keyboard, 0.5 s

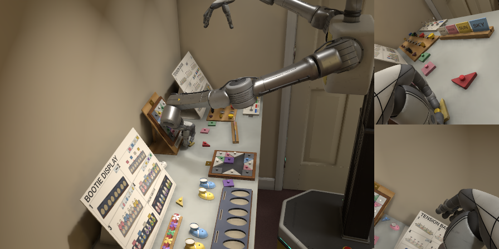R 126 361 1646, -5 100 2, -94 -5 33, 104, tips 9 -10 133, 25 112 135, 7 113 135, -11 113 131. L -42 867 1424, 3 100 5, -49 6 -87, 0, tips 18 -39 122, 19 -62 124, 7 -48 73, -11 -44 66. Camera 880, -3 47 88, 100 6 0

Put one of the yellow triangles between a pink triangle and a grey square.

L> d10 r33 s6 q1
